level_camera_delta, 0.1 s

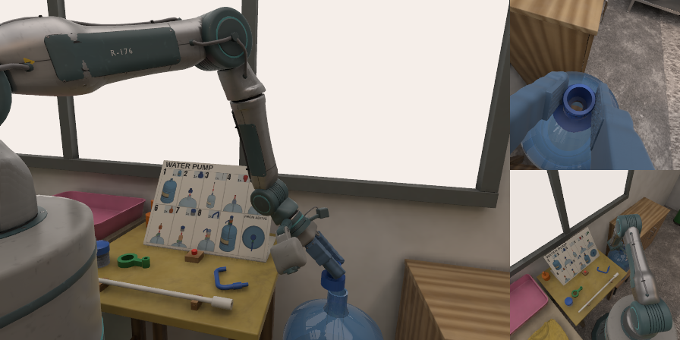R 214 392 678, 69 69 -21, -29 0 -96, 32. Base. Camera 465, 1 21 98, 100 -3 0

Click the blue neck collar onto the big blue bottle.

R512504496500500500488 B500500500
